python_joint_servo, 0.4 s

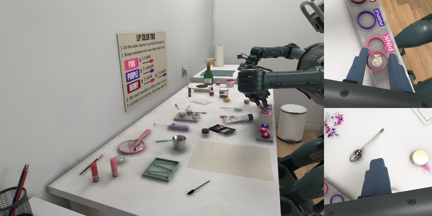R joints 99 75 -92 128 -89 60 10, 426 -212 142, 40 40 -83, 70 -71 -1, 0. L joints 92 27 -101 116 -67 48 -43, 291 -57 69, -32 -55 -77, -87 50 0, 32. Torso joints 261. Base. Camera 296 1169 458, 40 -86 -32, -91 -41 -5
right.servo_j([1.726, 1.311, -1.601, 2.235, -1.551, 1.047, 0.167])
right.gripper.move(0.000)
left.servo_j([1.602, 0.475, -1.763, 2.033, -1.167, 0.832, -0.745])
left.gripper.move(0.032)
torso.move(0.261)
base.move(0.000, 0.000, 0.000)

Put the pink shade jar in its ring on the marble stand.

left.servo_j([1.597, 0.384, -1.787, 2.020, -1.227, 0.775, -0.657])
left.gripper.move(0.000)
